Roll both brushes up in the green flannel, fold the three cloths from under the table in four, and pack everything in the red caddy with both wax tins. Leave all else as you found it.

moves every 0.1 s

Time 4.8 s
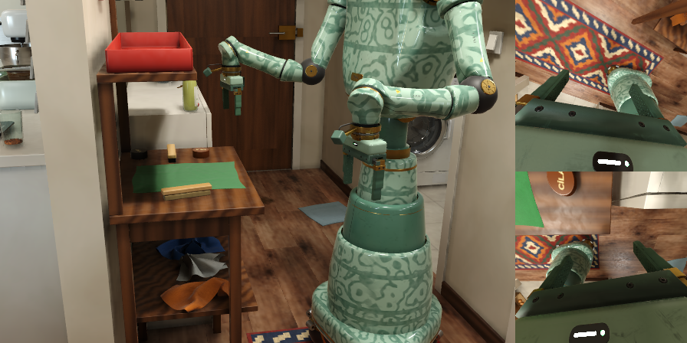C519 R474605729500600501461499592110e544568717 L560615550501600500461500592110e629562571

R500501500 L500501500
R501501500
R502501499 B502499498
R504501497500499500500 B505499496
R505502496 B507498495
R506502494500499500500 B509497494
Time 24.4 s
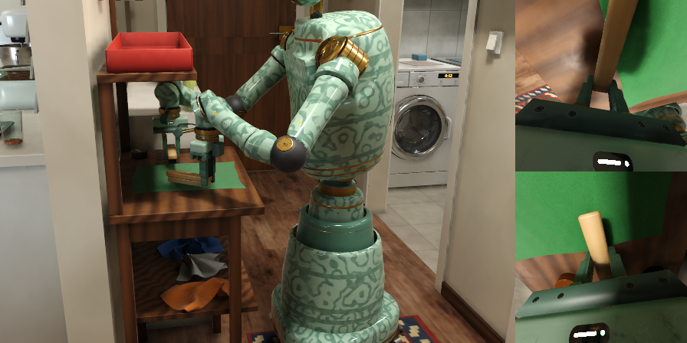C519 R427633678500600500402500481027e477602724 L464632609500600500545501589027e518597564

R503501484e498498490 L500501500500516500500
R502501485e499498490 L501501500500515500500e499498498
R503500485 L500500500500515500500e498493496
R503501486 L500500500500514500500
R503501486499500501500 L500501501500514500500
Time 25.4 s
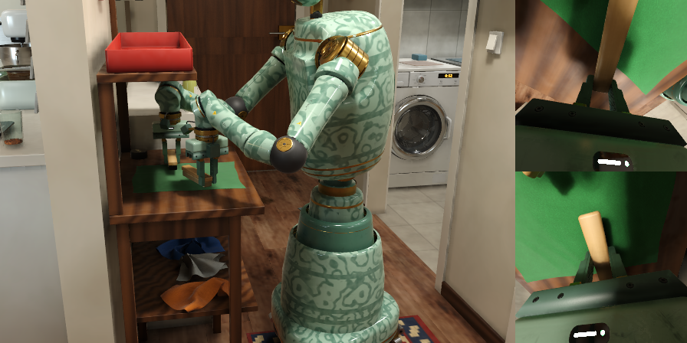C519 R429633663500600500402499481027e479601711 L464632609499600500583500555027e517597564

R503502488 L500501501500512500500
R503502489500500500500 L500501501500511500500
R502502489 L500501502500511500500e496495497
R502502489 L499501502500510500500
R502502490 L499501501500510500500
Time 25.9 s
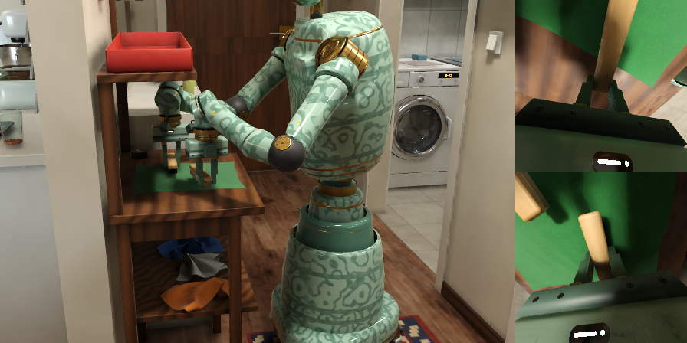C519 R430634657500600500402500481027e480600706 L463633610500600500592500539027e516597564

R502502490 L500501501500509500500
R502502491 L501501501500509501500
R502502492 L500501501500508501500
R502502492 L500501501500507500500
R501502493 L500501501500506500500
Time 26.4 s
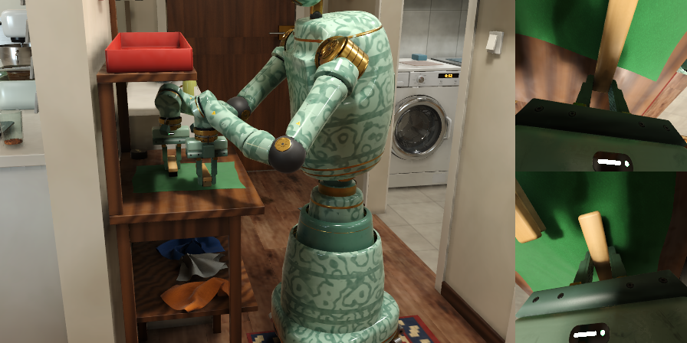C519 R431635652500600500402500481027e481599701 L463633610500600500597500522027e516597565

L500501500500504500500
hold
hold
hold
R501502500
R501503500e498499502
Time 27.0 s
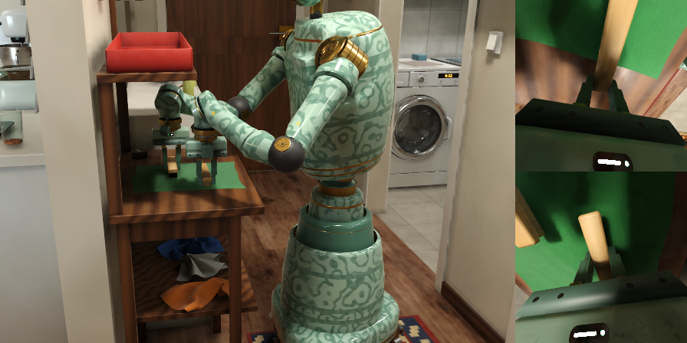C519 R431636651500600500402500481027e482599700 L463633610500600500598500519027e516598565

R501504500e498499502
R500505500
R501505500
R501505500
R501504500
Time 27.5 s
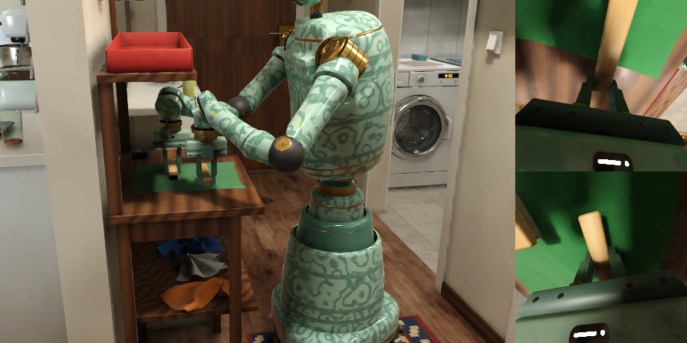C519 R431638651500600500402500481027e482599701 L463633610500600500598500519027e517598565

hold
hold
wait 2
R500501500500500499505
hold
R500501500500500500510
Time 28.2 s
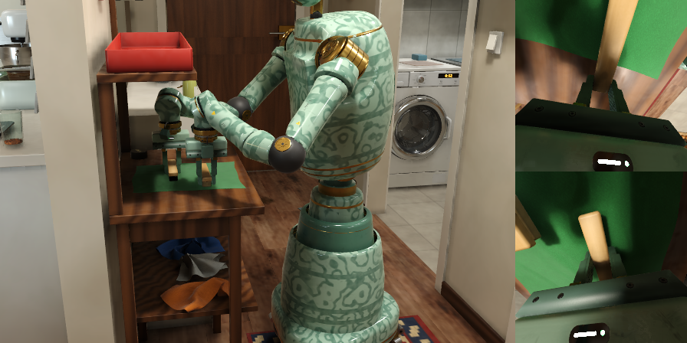C519 R431638651501600500402501481027e482599700 L463633610500600500598500519027e517598565

R501501500
R501501500500501500510
hold
R500499500500500500500
R500495501
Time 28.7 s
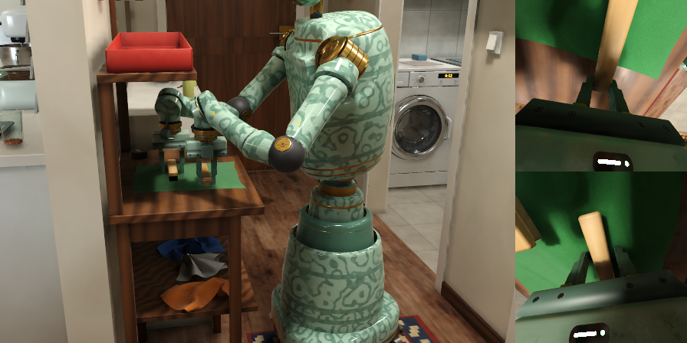C519 R431638651500600500402500482047e482599700 L463633610500600500598500519027e517598565

R500491501
R500488501
R500487501500500500503
R500488502
R500491503
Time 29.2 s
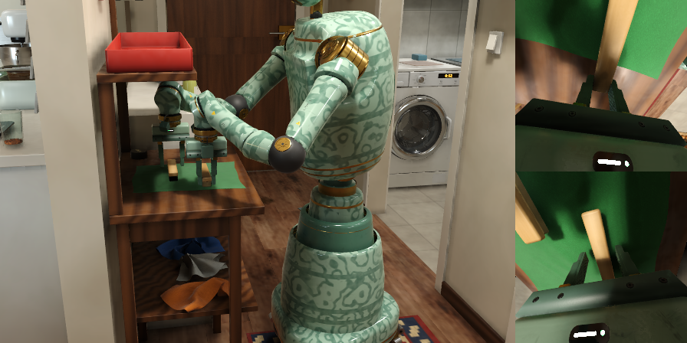C519 R431632652500600500402500482050e479597702 L463633610500600500598500519027e517598565

R496495505
R492499506
R485501508
R479501510
R476501511
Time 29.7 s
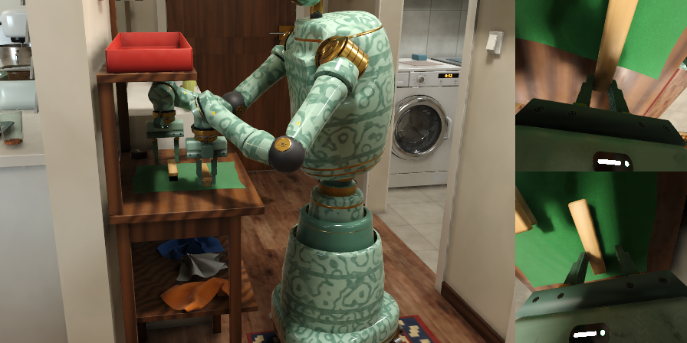C519 R425630655501600500402501482050e477595702 L463633610500600500598500519027e517598565

R475501511
R478501509
R481501507e491488499
R485502505e492489499
R487504504
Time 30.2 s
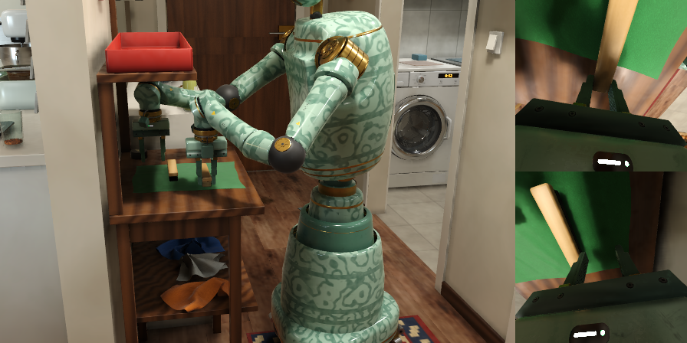C519 R414631660501600500402501482050e472588701 L463633610500600500598500519027e516598565

R489505503
R491506502
R492506502
R493507501
R494508501
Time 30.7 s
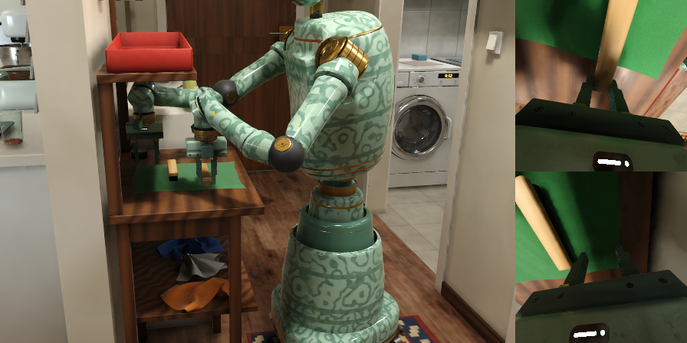C519 R410633661501600500402501482050e471584699 L463633610500600500598500519027e516598565

R495508501
R496507500
R498506499
R499504499
hold
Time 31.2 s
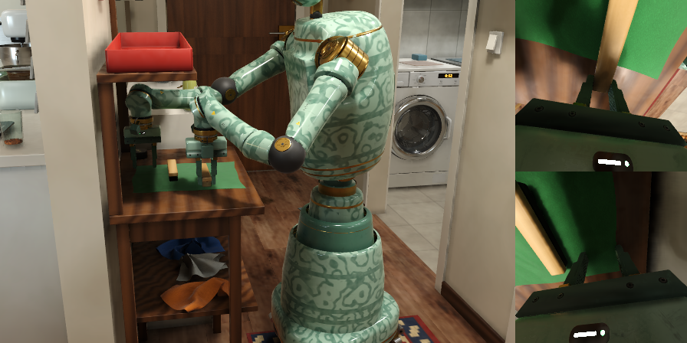C519 R408637661501600500402501482050e471582697 L463633610500600500598500519027e516598565

hold
hold
L498501507
L495501514
L492501519
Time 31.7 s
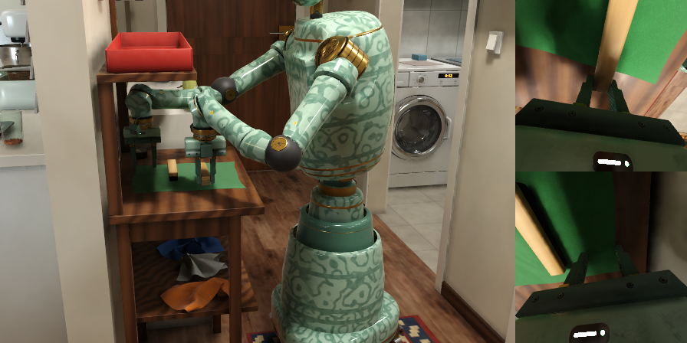C519 R408637661500600500402500482050e470582697 L462633614500600500598500519027e515598567

L489501521e484501517
L487501522e483502520
L485501522500501500500e483501521
L484502520e485500521
L483503518e486500521
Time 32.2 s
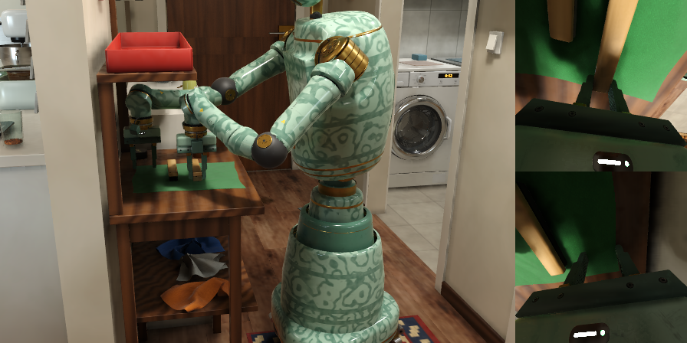C519 R408637661500600500402500482050e470582697 L454634625500600500598500518027e506598577

L482504515e488500521
L482506512e490501520
L483507510
L485506507
L491503504
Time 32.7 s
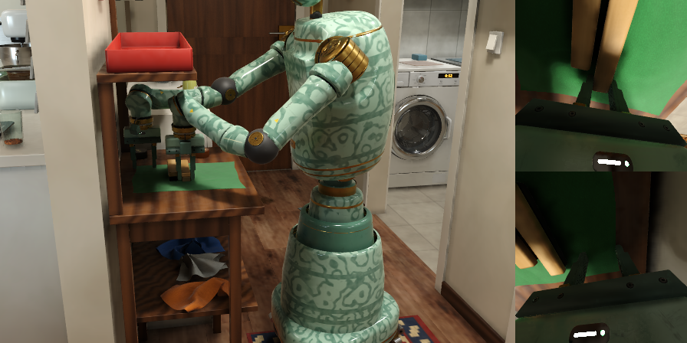C519 R408637661500600500402500482050e470582697 L446636630500600500598500518027e501599587

L497502501
hold
hold
hold
L498501500500499500500
L496501499
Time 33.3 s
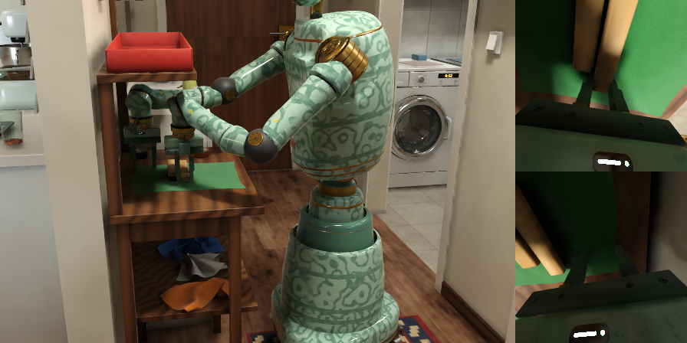C519 R408637661500600500402500482050e470582697 L445636630500600500598500519027e501599588

L496502499
L497503500
L499504500
L500504500
hold
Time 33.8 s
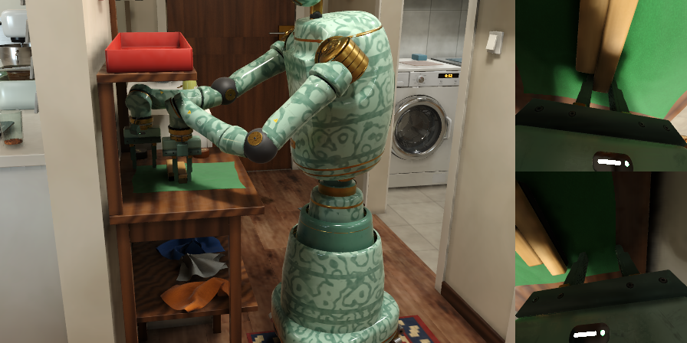C519 R408637661500600500402500482050e470582697 L443637630500600500598500519027e501599589

hold
hold
hold
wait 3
R499501500500500500497 L500502500500500500510
L500502500500500500505
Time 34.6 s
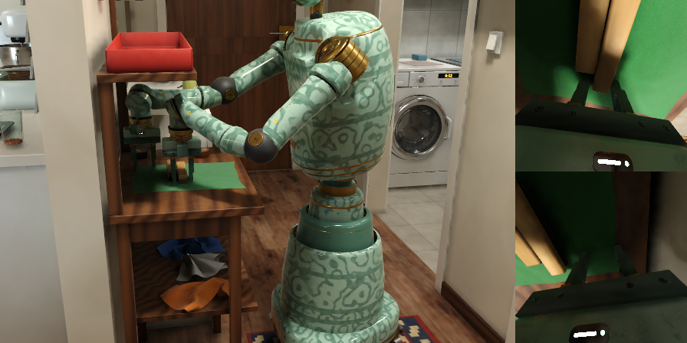C519 R407637661501600500402500482047e470582697 L443638630500600500598500519037e501599589

L500501500
L500500500499500500508
L500499500
L501496499
R500502500500500500497 L501493498
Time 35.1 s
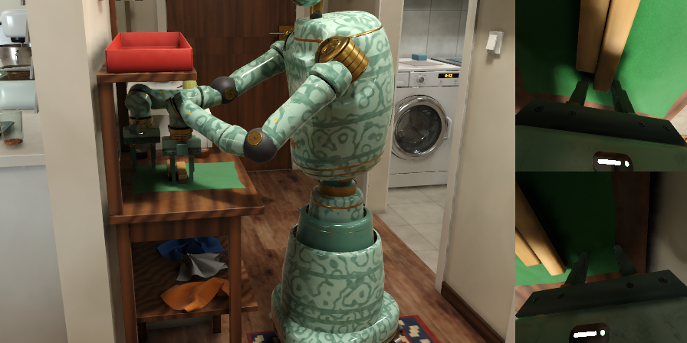C519 R407637661501600500402501482046e470581697 L443637629500600499598500519040e501599589

L501489497
L501488497
R500501500 L501489497
L500491497
R500501500 L497494498
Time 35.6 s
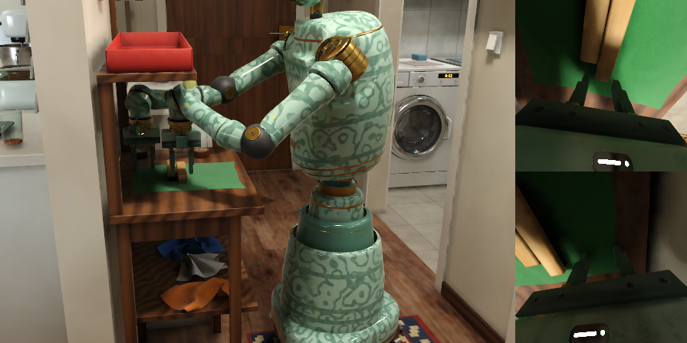C519 R407637661501600500402501482044e470581697 L443631628500600499598500519040e499595586

R499501500500500501497 L494498499500500500497
R499502500500500501497 L488500499e495499509
L482501497
L477501496
R500501500 L474501496
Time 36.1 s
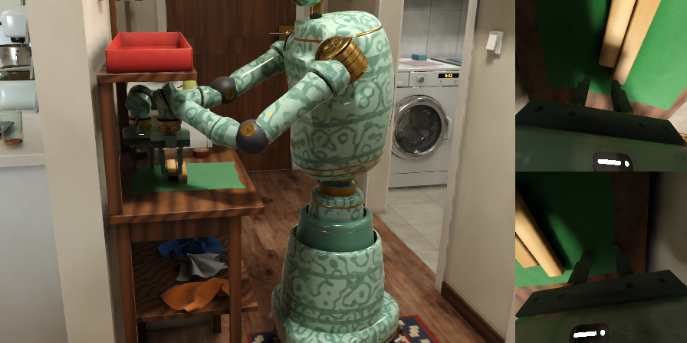C519 R407637661500600500402500482041e470581697 L436630627500600499598500519037e496593590

L474501496
R500501500500499500497 L474500496500500501497
R500501500 L477500496
L481501498
R500502500 L484502498
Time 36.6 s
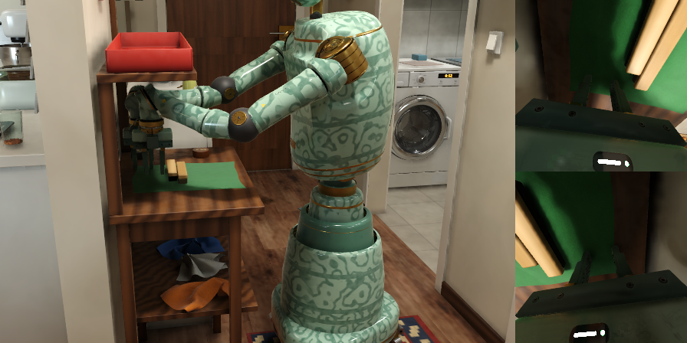C519 R407638661500600500402500481038e470581697 L423631625500600500598500519034e489587597

L486503498
L488505499
R500501500500500500497 L489506500
L490507500
L491508500
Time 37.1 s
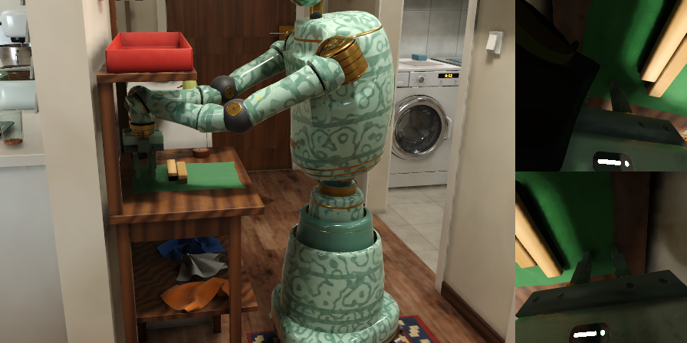C519 R407638661500600500402500481035e470581696 L417633624500600500598500519034e486582602

R500501500 L492509500
L493509501
L494508500
R500501500 L495507500
L496507500
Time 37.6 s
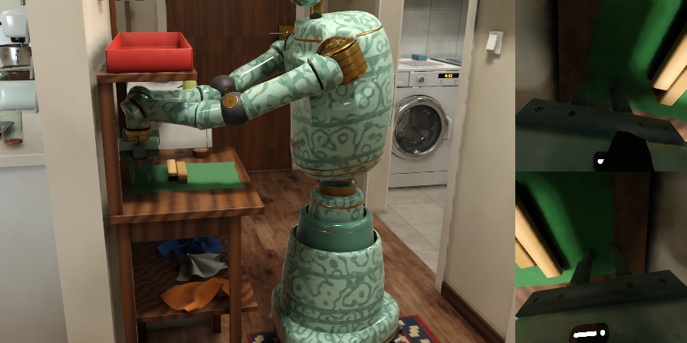C519 R406638661500600500402500481035e470580696 L413637624500600500598500519034e484578606

L496506500
L498504501
hold
hold
hold
R501503500 L502502500
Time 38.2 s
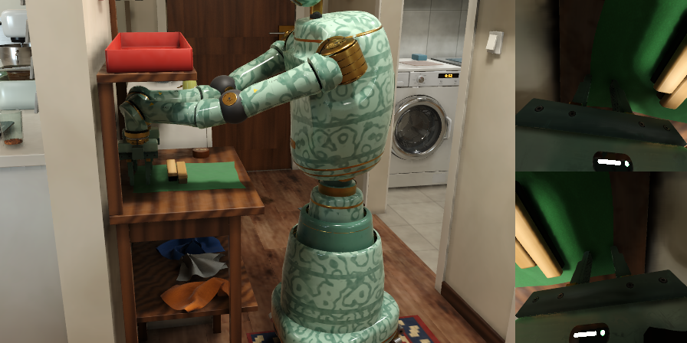C519 R407638661500600500402500481035e470580696 L412638624500600500598500519034e483577608

R503506500 L505505501
R504508500 L506506501
R502506500 L504506501
R501506501500500500497
hold
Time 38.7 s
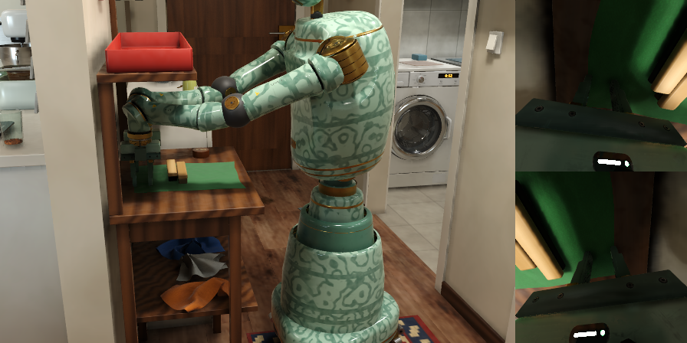C519 R407639661500600500402500481032e471581696 L414639625499600500598501519034e484579607

R500505500 L500505500
hold
R500504500
hold
R500504500500500500503 L500504500
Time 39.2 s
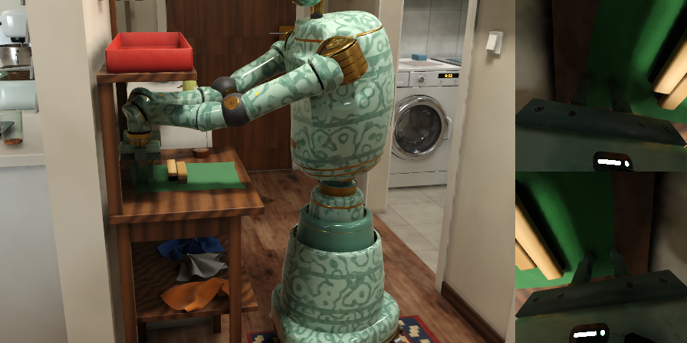C519 R407639661500600500402500481032e471582696 L414639625500600500598500519034e484579607

hold
R501504501500500500495 L501504500500500500496
R502504501 L502504500
R502504501500500500496 L502504500500500500495
R503504501 L503504500
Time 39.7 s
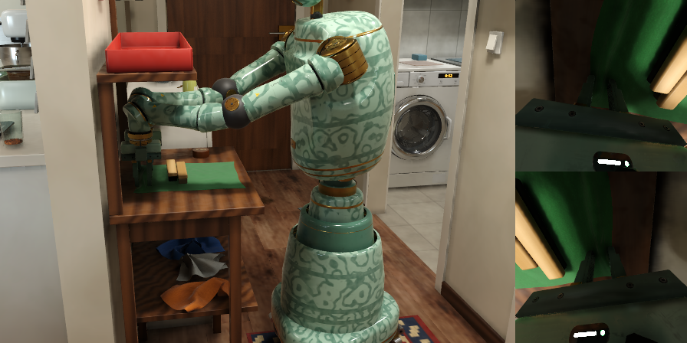C519 R408639661500600500402500481025e471583697 L415639625500600500598500519025e484580606

R503504501500500500495 L503504500500500500496
R504504501 L504504501
R503504501500501500496 L503504501500500500495
R503505501 L503505501
R503505501500500500495 L503505500500500500496
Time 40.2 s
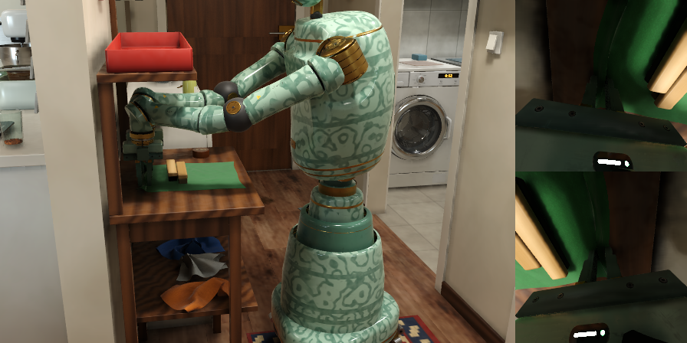C519 R409639661499600500402499481011e472585697 L416639625499600499598501519012e485582605

R504505501 L504504500
R503504501500500499494 L504504500500500499494
R504505502500500499494 L504505501500500499494
R504504502 L504505501
hold
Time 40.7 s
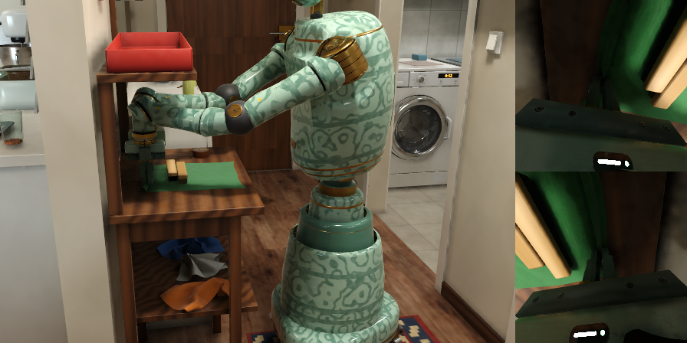C519 R411639662499600500402499481007e473588699 L417639626500600499598500519007e486584604

hold
R501505500 L501504499
hold
hold
R501504500 L501505500
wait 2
R501501501499500501500 L502502500500500501500
R502498501499501503500 L503498500500500503500
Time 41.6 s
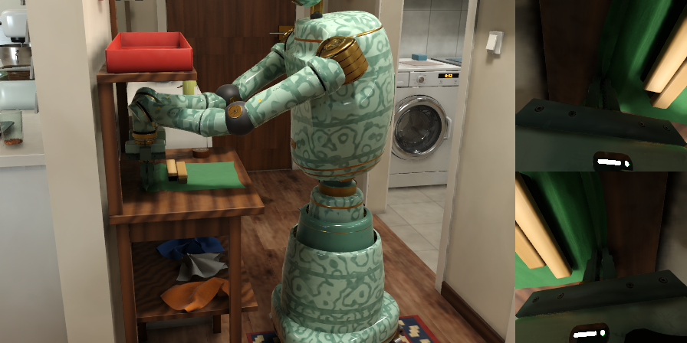C519 R411639662499600500402499481007e474589699 L418639626499600499598501519007e487585603

R502494501499501505500 L503495500499500505500
R503491501499500506500 L504492500499500506500
R504491501498500506500 L505491501499500506500
R505491501498500506500 L505491501499500506500
R506492501499500506500 L506491501499500507500
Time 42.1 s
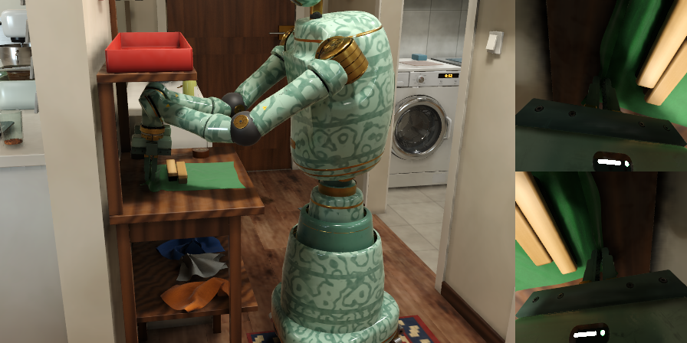C519 R412635662490599498402490482006e478596703 L419636626490599498598510519007e491590597

R507492502499500507500 L507491501498500507500
R508491502498500508500 L509491501498500508500
R510491502498500508500 L510491502499500508500
R511492503499501508500 L511492502499500508500
R512492502499501508500 L511493502498500508500
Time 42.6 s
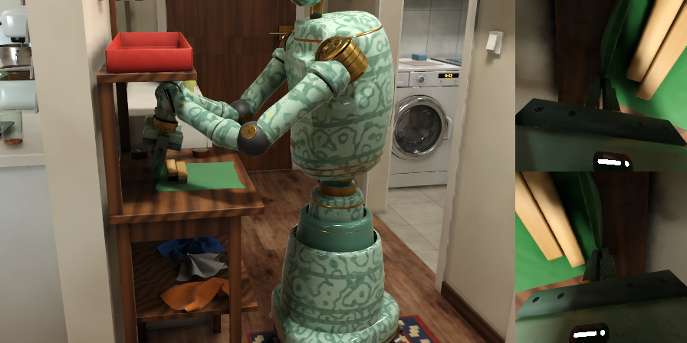C519 R417630663474597495405474482006e483604708 L424630627474597496595526518007e497595591

R512494503498500508500e511512512 L512494502498500508500
R512497503498500508500e512512512 L512496502498500508500
R512499503499500508500 L512499502498500508500
R511501503499500508500 L512501502498500508500
R511501502498500508500 L512502502498500508500
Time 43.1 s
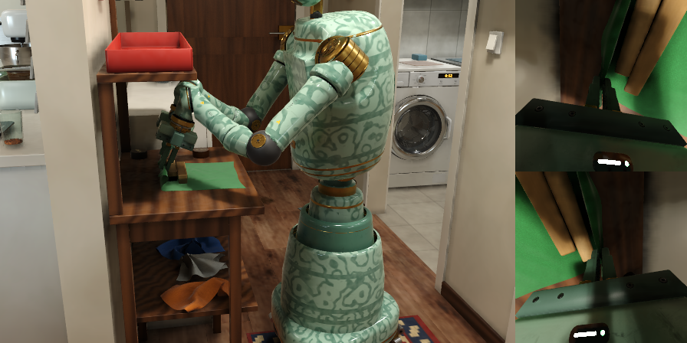C519 R423627664462592493410461483006e491611713 L430628628462592493590539517007e504600586

R511502503498501508500 L511502502499500507500
R511502503499501507500 L511503502499500507500
R511503502499500506500 L511503502499500507500
R510503502499500506500 L511504502499500506500
R510504502499500506500 L510504502499500505500
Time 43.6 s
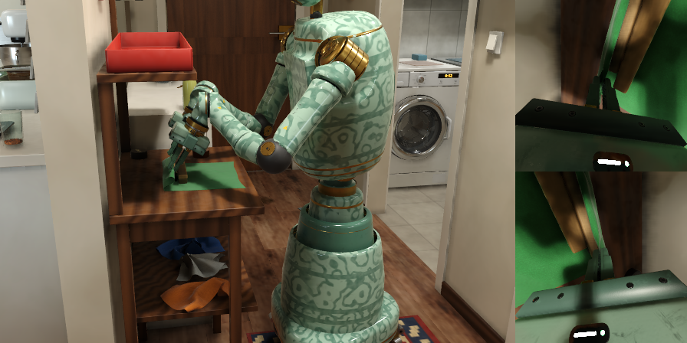C519 R428628665450586490415449485002e501617716 L435628629450586491584551516007e510604583

R509504502499500505500 L508504502499500505500
R507504502499500504500 L507504502499500504500
R504503501 L505503501
hold
hold
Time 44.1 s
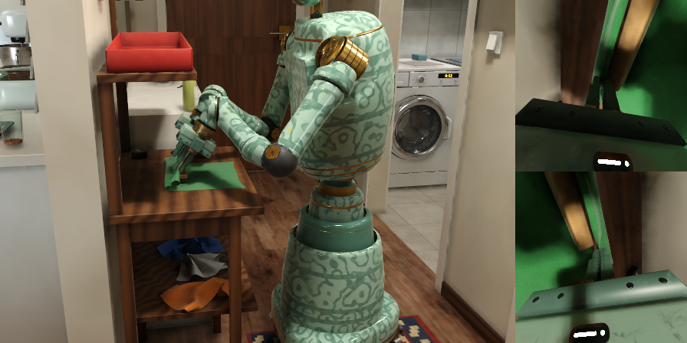C519 R432629666444582489419443485002e506620717 L439630629444582489581557516007e513606581

L500501500
hold
hold
R501501500501500499505 L500501500500500499500
R501501500501500498500 L501501500500500498500
R501501500501500497504 L501501500500500497500
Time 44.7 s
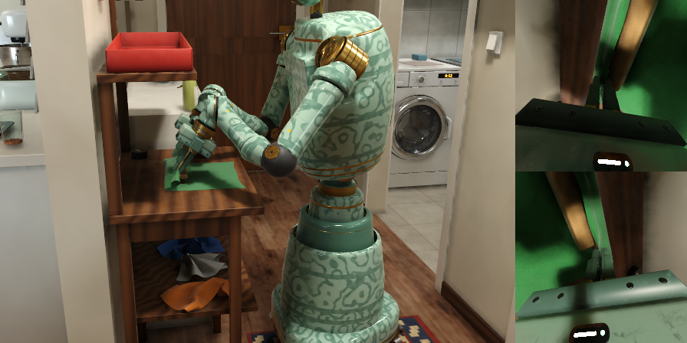C519 R432629666446583490418445485007e506619717 L439630629446583489582555515007e513606582

R502501500501500497500 L501501500501500497500
R502501500501500497500e492498502 L501500501501500497503
R502502500501500497500 L502500501501500497500
R502502501501500496505 L502501501501500496500
R503501501501500496500 L502501500500500496500
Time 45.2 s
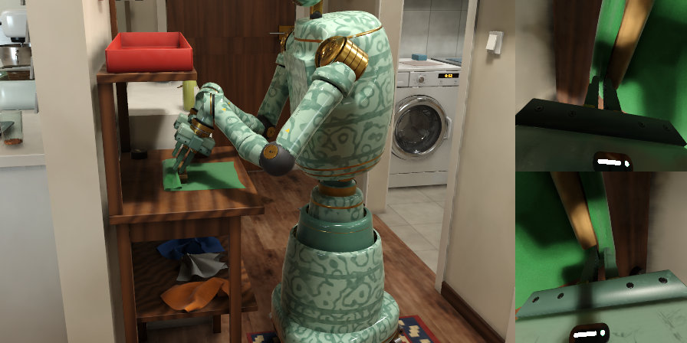C519 R433630666451587491415450484012e502618717 L440630630451587491585550516010e512606583

R503500500501500496500 L503501500500500496500
R503501500501500494500 L503501501501500495500
R504502501501500492500 L504501501502499493503
R505502501501500492500 L504502501502499491500
R505502501502500491500 L505502501502500491500
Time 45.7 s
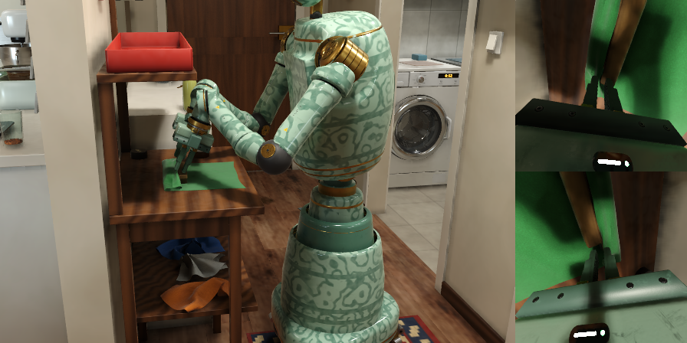C519 R435630666462592493409461483012e498616717 L441630630462592493591539518013e510605585

R506502501502500491500 L506502501502500491500
R506502501502499491503 L507502501502500491500
R507502501502499491500 L507502501501500490500
R507502501502500490500 L506502502501500491500
R507502501501500491500 L506502502502500492500
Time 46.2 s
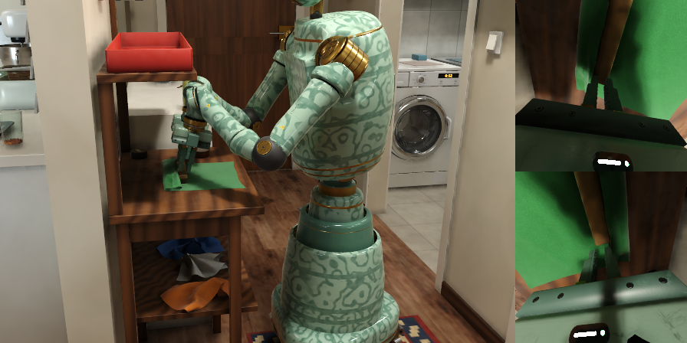C519 R438630667478597497404478482015e490612718 L445630631478597495596523519013e507604587

R506501502501500493500 L507502501502500493500
R507501502501500494500 L507501501501500493500
R507502501501500494500 L507501501501500494500e493491495
R507502501501500494500 L507501502501500494500e493489492
R507501502501500494500 L507502501501500494500e493489491
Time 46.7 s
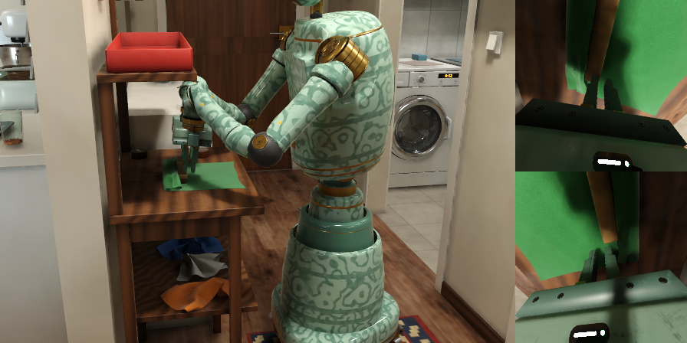C519 R441631667488599498402488482015e486609720 L448630631488599497597512519013e504600586

R508501502501500494500 L508502501501500494500e493489492
R508501501501500494500 L508501501501500495500e494490492
R508502501501500496500 L507501502501500496500e495491492
R508502501501499497500 L507502502501500497503e496492493
R507502501 L507502502501500498500
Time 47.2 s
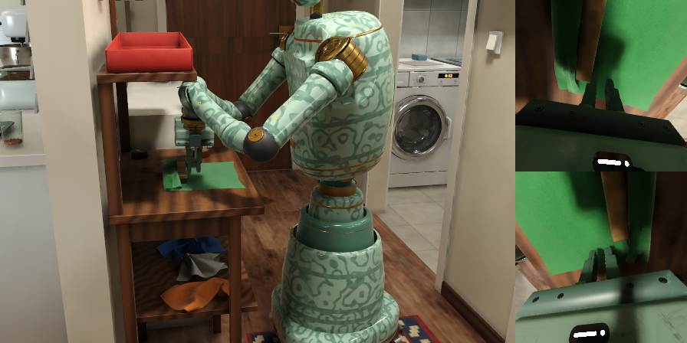C519 R445631668496600500402496482015e482607723 L451631632496600499598504519016e501596582

R506501501500500499500 L507501501
R507502502500500499500 L507502501500500499500
R506501502500500499500 L506502501500500499500
R506502501500500499500 L506502502500500499500
R506502501500500499500 L506502501
